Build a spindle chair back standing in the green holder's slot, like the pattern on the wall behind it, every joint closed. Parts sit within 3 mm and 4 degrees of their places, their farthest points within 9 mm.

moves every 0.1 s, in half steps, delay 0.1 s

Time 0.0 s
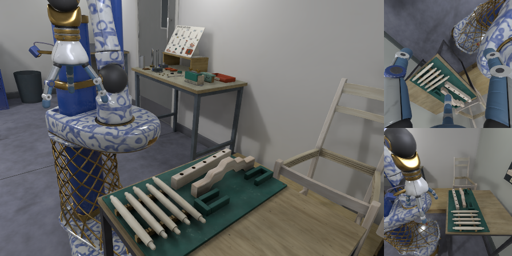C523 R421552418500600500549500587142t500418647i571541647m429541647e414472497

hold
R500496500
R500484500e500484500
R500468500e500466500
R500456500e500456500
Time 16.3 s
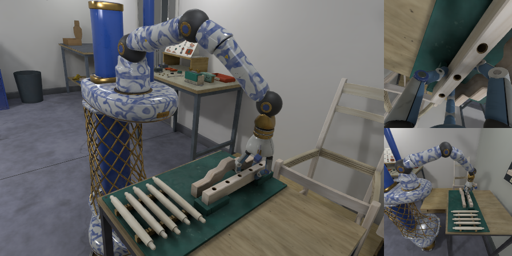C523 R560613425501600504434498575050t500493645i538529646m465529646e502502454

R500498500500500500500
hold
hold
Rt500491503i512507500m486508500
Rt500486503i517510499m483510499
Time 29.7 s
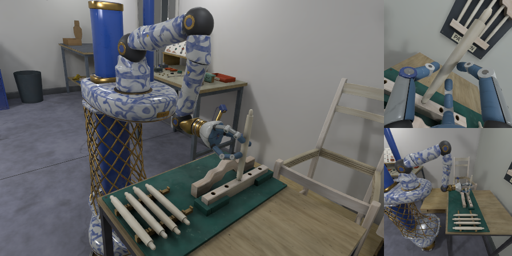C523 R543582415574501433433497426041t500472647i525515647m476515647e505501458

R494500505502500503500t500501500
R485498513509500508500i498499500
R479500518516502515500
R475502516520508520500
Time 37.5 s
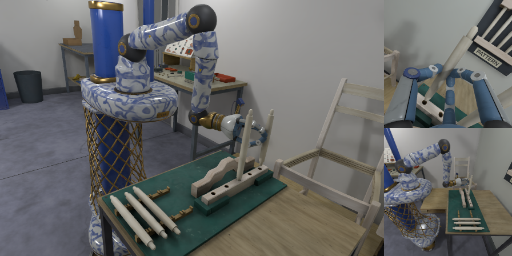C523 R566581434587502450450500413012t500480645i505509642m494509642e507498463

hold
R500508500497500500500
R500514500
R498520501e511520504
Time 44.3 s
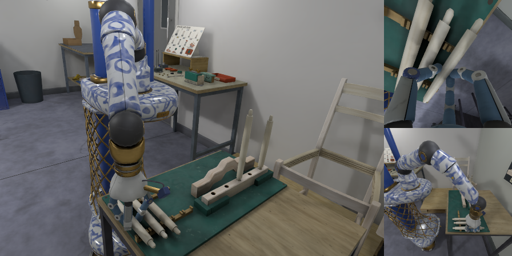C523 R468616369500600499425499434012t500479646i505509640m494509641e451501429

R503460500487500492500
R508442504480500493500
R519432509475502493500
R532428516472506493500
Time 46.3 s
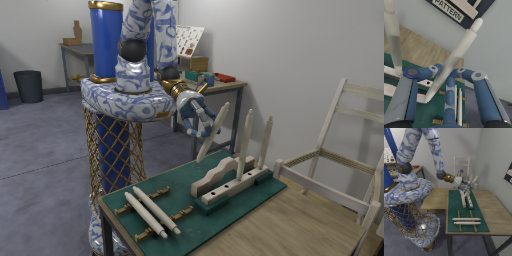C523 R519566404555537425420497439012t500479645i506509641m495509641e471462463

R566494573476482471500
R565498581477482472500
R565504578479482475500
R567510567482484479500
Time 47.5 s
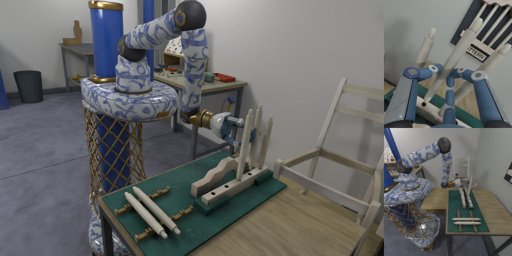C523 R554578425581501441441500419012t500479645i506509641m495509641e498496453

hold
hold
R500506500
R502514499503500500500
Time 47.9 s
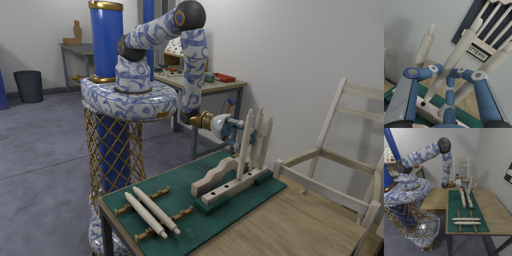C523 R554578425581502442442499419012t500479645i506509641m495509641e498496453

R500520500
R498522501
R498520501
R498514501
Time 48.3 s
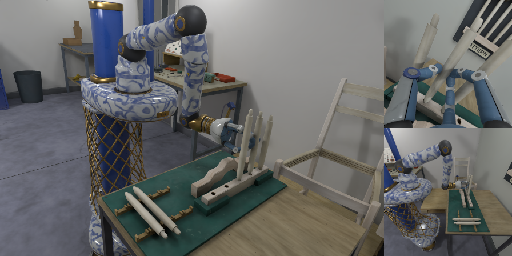C523 R554583425581503442442500419012t500479645i506509641m495509641e499500452

R498510501
Ri482484485
hold
R500506500
Rt500526486i482485485m518486485
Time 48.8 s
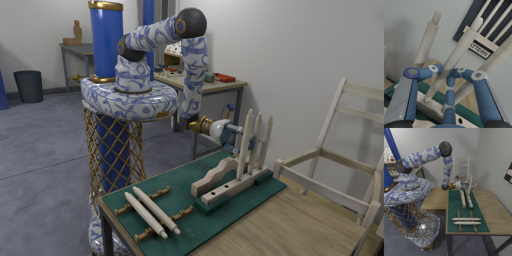C523 R554583425581502442442500419012t500480645i506510641m495510641e499502451

Rt500519491i489490492m511490492
Rt500505498i504499501m496499501
Rt500494501i515505505m484505505
Rt500493501i516506505m482506505
Rt500493501i517505505m482506505
Rt500497501i508501502m491501502
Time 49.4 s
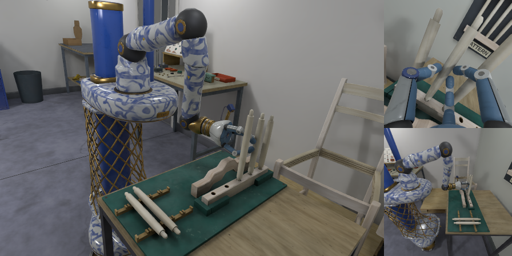C523 R554584425581503442442500419028t500476646i517513645m484513645e499502451

Ri503499500m497499500
R498500501i499498500
R489498508505500506500m501499500
R477498517511500514500
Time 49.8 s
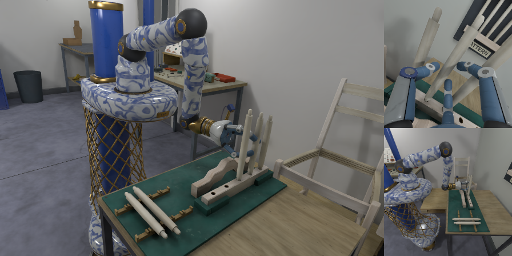C523 R554584425581503442442500419039t500473647i524514647m476514646e499502451

R468498521515502521500
R461502521519504526500
R453506514520506530500e477434522
R448510504521506532500e472432523
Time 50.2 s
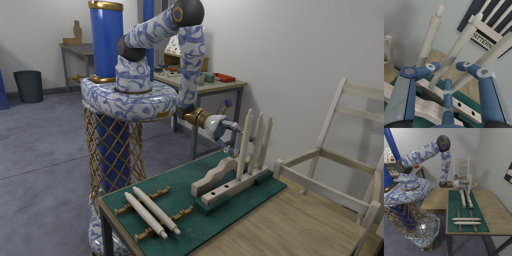C523 R548585429579520442441500420038t500473647i523513647m477514647e496492453

R446512488521508532500
R443516473521510532500
R440520462522510533500
R437524455522510533500
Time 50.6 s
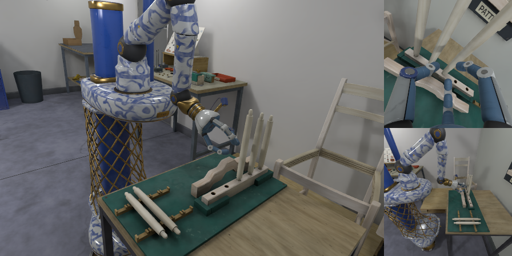C523 R536588427568545443436498423038t500473647i523513647m477514647e489479457

R434524447524510532500
R433526440524510532500
R432526435522510533500
R431526434522510533500
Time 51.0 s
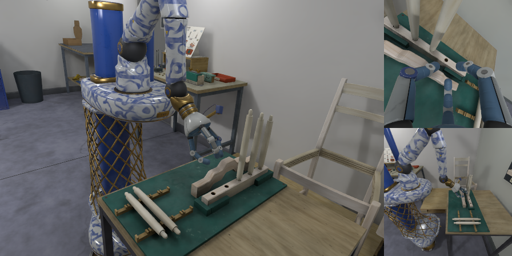C523 R522594416551568448432495427038t500473647i523513647m477514647e479471457

R430524432524510532500
R430524432524510532500
R431522434524510532500
R435520436524510532500
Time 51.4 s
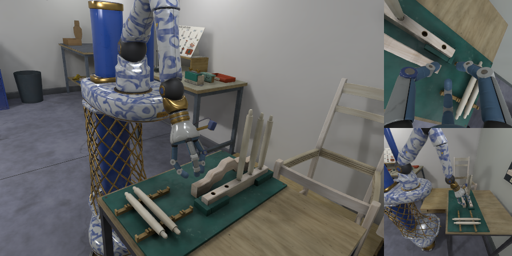C523 R506600402529586458428490431038t500473647i523513647m477514647e473471454

R438516439523508531500
R441514444521508529500
R449512451519508526500
R456510458517506523500e501534474
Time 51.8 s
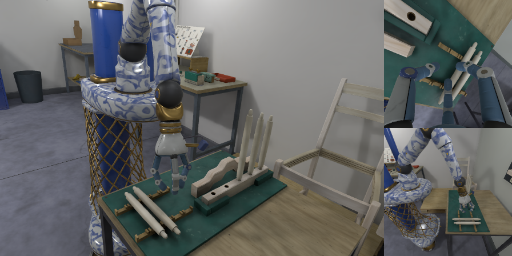C523 R492604389507596472427486434038t500473647i523513647m477514647e471476448

R469508468513504518500e499530478
R479504475510504513500
R490502487
hold
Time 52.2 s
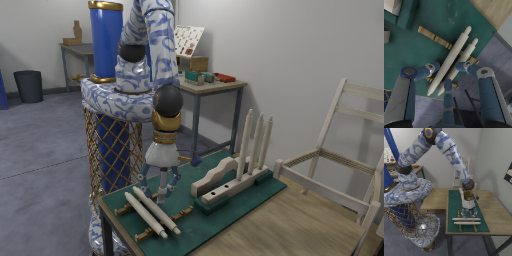C523 R484606382493598482426483435038t500473647i523513647m477514647e471482443

hold
hold
R500512497504500505500
R496526495509502508500
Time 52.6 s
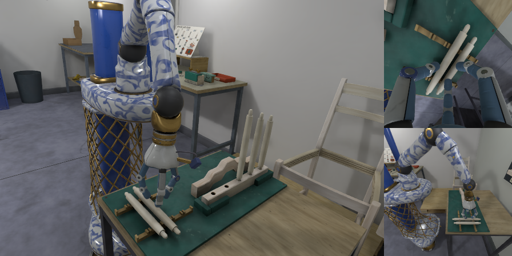C523 R484606382492598482426482435038t500473647i523513647m477514647e471483443

R496538495509502508500
R494540495506502505500
R495532496
R498520497501500502500
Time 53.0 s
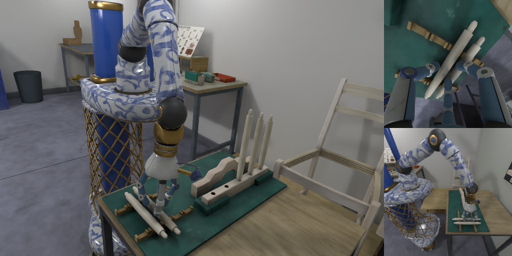C523 R483613381487598488426482435038t500473647i523513647m477514647e474490439

R499508498
hold
hold
Rt500504500i497499500m503499500
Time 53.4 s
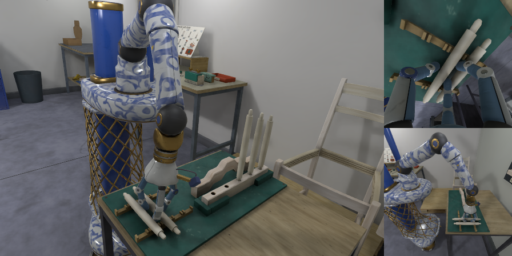C523 R482615381486598488426482435037t500473647i523513647m477512647e474493438

R500500500t500510500i492496500m508497500
Rt500504499i495498499m504499499
Rt500512495i485491493m515492493
Rt500521488i475485483m524485484
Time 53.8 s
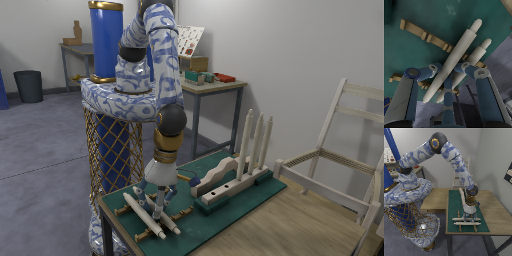C523 R482615381486598488426482435028t500477647i518511647m482511646e474492438

Rt500527484i472482478m528482479
R500496500499500498500t500526485i478484482m521484483
R498484501495500496500t500527485m518483485
R500470503488498491500i482483485
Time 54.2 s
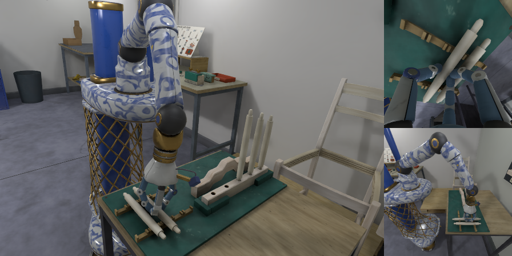C523 R482615380487598488426482435012t500479646i505510641m494509641e474492438

R507462510481498484500
R515458517475500476500m518483484
R521454525471502474500i482483484
R524450529471502474500
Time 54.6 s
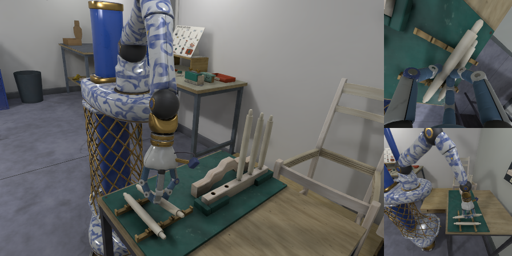C523 R485607382500596473424482437012t500479646i505510641m494509642e472482443

R529450533471502474500
R532452533471502471500
R535452534471502471500
R537452533473502473500e506472535
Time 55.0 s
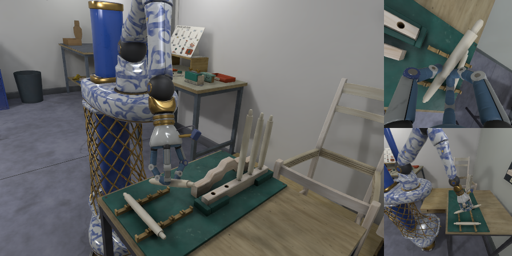C523 R492596389518586453420485442012t500479646i505510641m494509642e470471452

R541454532473500473500e510478530
R540454530471498471500e507486520
R542456526471496471500
R545460524471496471500
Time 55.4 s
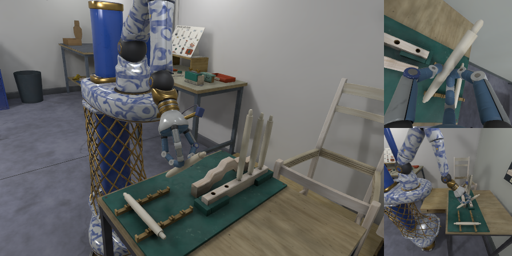C523 R501586395534569436418489444012t500479646i505510641m494509642e472466459

R550464520471496471500
R553468518471494471500
R557476513473492473500
R561484512473492473500
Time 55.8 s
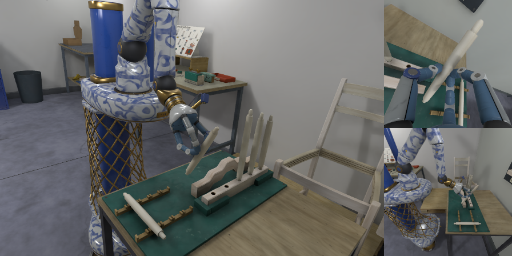C523 R512578399548547426418495443012t500479646i505510641m494509642e475467458

R563492511471490471500
R562502514470490473500
R559510519471488474500
R552516524474486475500
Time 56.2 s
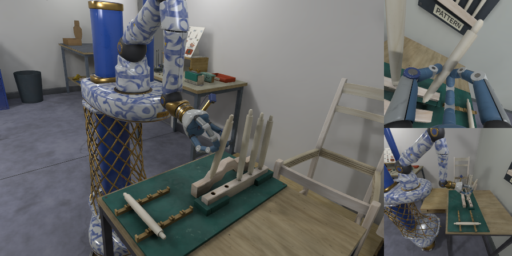C523 R525576402560521423421498438012t500479646i505510641m494509642e483479452

R535516521479488478500
R519514516485492486500
R509508508492496493500
hold
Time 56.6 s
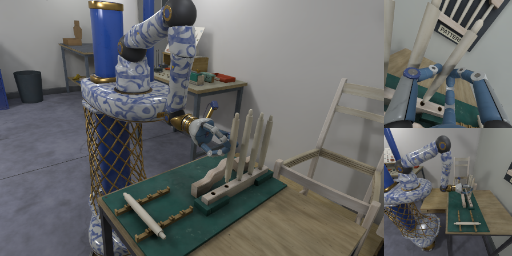C523 R532578406567503426426499433012t500479646i505510641m494509642e491495447

hold
hold
R498508501498500501500
R498516501497500502500
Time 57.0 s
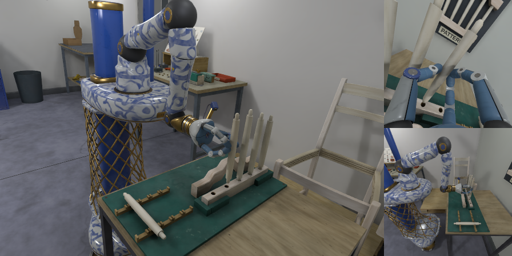C523 R532578406567502426426500433012t500479646i505510641m494509642e491496447

R498522501
R498522501498500501500e512524499
R498520501
R500514503
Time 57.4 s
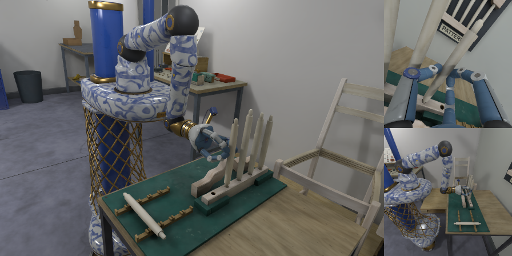C523 R532583406567501426426498433012t500479646i505510641m494509642e493501446

R498512501
hold
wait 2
Rt500514494i490491493m510491493
Rt500501500i499500500m501500500
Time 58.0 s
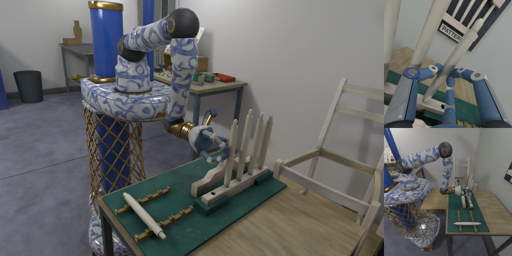C523 R532583406567501426426498433012t500479646i506509642m495509641e493502446

Rt500499500i501500500m499500500
Rt500498500i501501500m498501500
Rt500498499i501501499m498501499
Rt500497500i502501500m498501500
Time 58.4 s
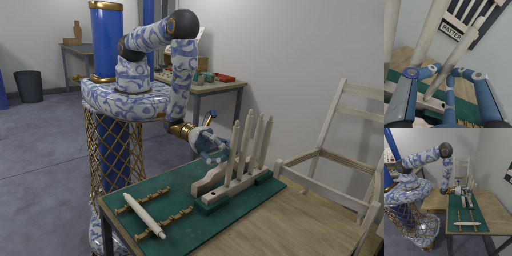C523 R532585406567501426426498433016t500477646i508511642m493510642e494503446

Rt500495500i509503502m491503502
Rt500497501i512503504m488503504
Ri511502504m488502504
Ri508501502m492501502
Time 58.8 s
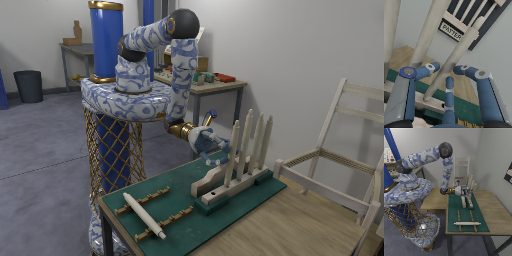C523 R532585406567502426426498433030t500473646i517513645m484513644e494503446

R495498506502500503500i505500501m495501501
R486498515509500508500
R480498520516502515500m498500501
R476502515520506520500
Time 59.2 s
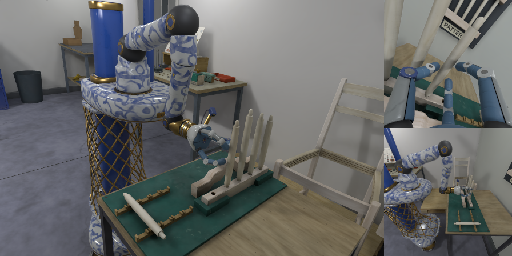C523 R530585408567508426426497433037t500473647i523513646m478514646e493500446

R473506507522508523500
R471510501525510527500
R468512494527510527500
R467514485527510527500
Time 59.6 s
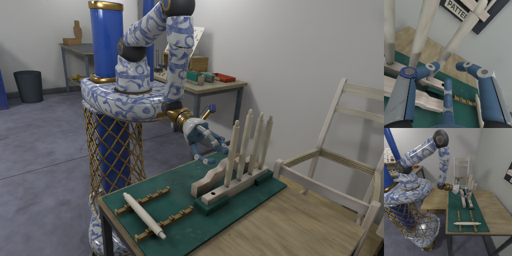C523 R524587410559531425423495437038t500473647i523513646m477513647e489488450

R463516477526510528500
R460516473527510530500
R458518466527510530500
R457518462529508529500
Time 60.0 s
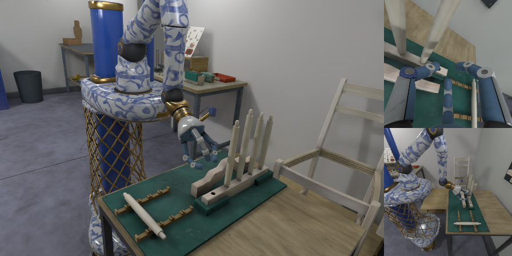C523 R516591405545555430420491441038t500473647i523513646m477513647e483477454

R455520459529506529500
R450520455530506527500
R449520451530504527500
R446522448532504526500
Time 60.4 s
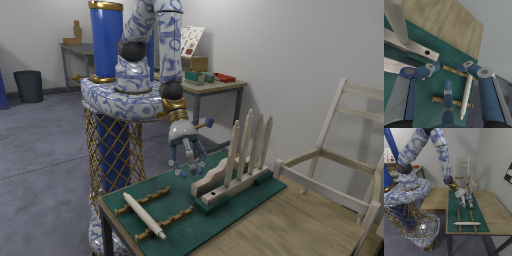C523 R505596396529576442419486442038t500473647i523513646m477513647e477471455

R442522448533502525500
R439522448533502525500
R438520449534500522500
R438520454536498518500
